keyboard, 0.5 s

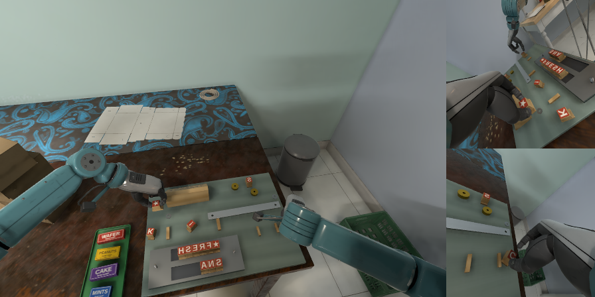R 193 609 289, 0 100 1, 47 -1 88, 17, tips 15 25 124, 15 69 126, 6 43 73. L -199 558 315, 6 100 1, -98 6 -19, 8, tips 15 -30 124, 16 -62 125, 6 -44 65. Base. Camera 1420, 0 72 70, 100 0 0

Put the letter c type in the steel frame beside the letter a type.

R> x1 L> d24 f21 s55 k1 e42 l2 x8 middle 0 -1 -2
